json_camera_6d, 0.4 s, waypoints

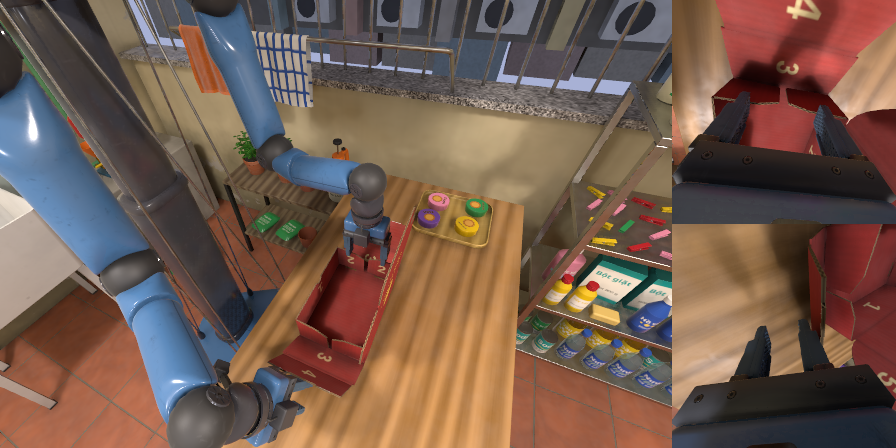R -66 312 553, 43 33 84, 33 -92 19, 36. L 77 75 753, 6 71 71, 91 24 -32, 80. Base. Camera 1574, -5 -70 -71
{"right": {"position": [-0.066, 0.312, 0.553], "rotation": [-0.840, -0.198, 0.506, 0.333, -0.923, 0.191], "gripper": 0.036}, "left": {"position": [0.077, 0.075, 0.753], "rotation": [0.400, -0.664, 0.631, 0.914, 0.244, -0.323], "gripper": 0.080}, "base": [0.000, 0.000, 0.000]}

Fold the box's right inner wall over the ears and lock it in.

{"right": {"position": [-0.040, 0.248, 0.571], "rotation": [-0.783, -0.164, 0.600, 0.337, -0.923, 0.188], "gripper": 0.036}, "left": {"position": [0.075, 0.085, 0.762], "rotation": [0.412, -0.661, 0.627, 0.909, 0.250, -0.333], "gripper": 0.080}, "base": [0.000, 0.000, 0.000]}
